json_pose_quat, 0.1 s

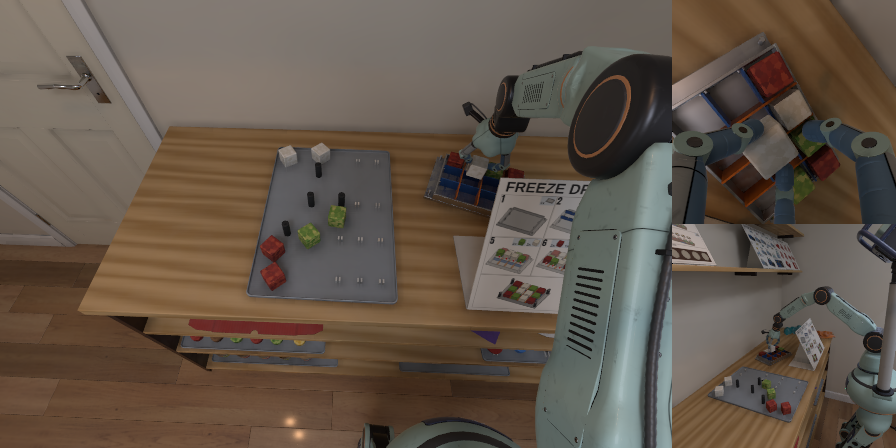R 695 -50 110, 37 -8 -93, 25 -95 18, 43, tips 0 -29 147, 24 14 146, -27 17 147. Base. Camera 39 221 698, 55 9 -83, 16 -99 0
{"arm": {"position": [0.695, -0.050, 0.110], "rotation": [0.067, 0.971, 0.140, 0.179], "gripper": 0.043, "thumb": [0.000, -0.029, 0.147], "index": [0.024, 0.014, 0.146], "middle": [-0.027, 0.017, 0.147]}, "base": [0.000, 0.000, 0.000]}

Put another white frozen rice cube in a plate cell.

{"arm": {"position": [0.696, -0.051, 0.107], "rotation": [0.069, 0.971, 0.140, 0.182], "gripper": 0.027, "thumb": [0.000, -0.026, 0.146], "index": [0.023, 0.014, 0.145], "middle": [-0.022, 0.012, 0.145]}}
